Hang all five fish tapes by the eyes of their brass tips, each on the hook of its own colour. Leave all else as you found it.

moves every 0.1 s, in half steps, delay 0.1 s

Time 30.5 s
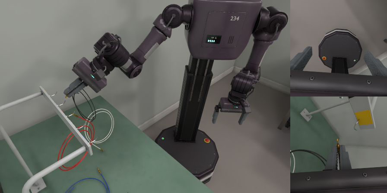C538 R430601382425564483434425509005e488617456 L598660405500600500400500506110e647639473

R414516530484544451500
R421522532486546449500
R431528533484548451500
R441534534484552451500
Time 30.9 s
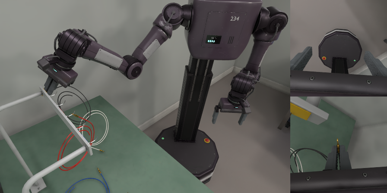C538 R411607389451587495421457543005e485607445 L598660405500600500400500507110e647639473

R455540534487554451500
R468544536490558453500
R486546537488562458500
R506548537487562459500
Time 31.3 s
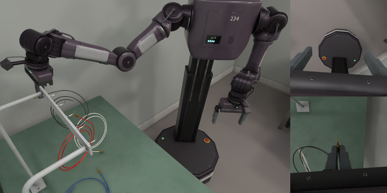C538 R403617396484599500439490578005e479597443 L598660405500600500400500506110e647639473

R524552532484562462500
R541554527481562465500
R558554521477562466500
R567552515474560469500e561570495
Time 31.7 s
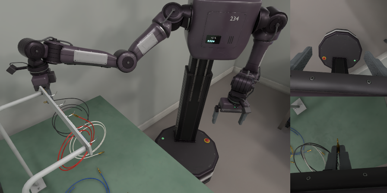C538 R411630402509599486483516597005e484604442 L598660405500600500400500506110e647639473

R575554507472558469500e572574501
R582552500469554469500e582562491
R586550492466550466500e592546475
R589546484464546465500
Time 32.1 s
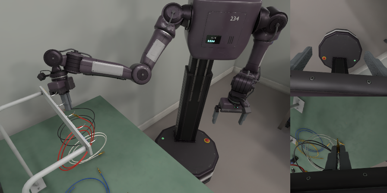C538 R428642402520587456530537588005e503618440 L598660405500600500400500506110e647639473

R590540477464544465500
R593534471462542465500
R593524468459538465500
R593514466457536463500
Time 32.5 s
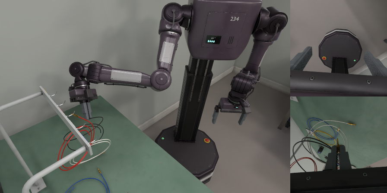C538 R448650396521563425567546558005e526616428 L598660405500600500400500506110e647639473

R592500464456536462500
R590488466456534462500e553394429
R585472471459530473500e536380435
R572460481466524489500e524386450
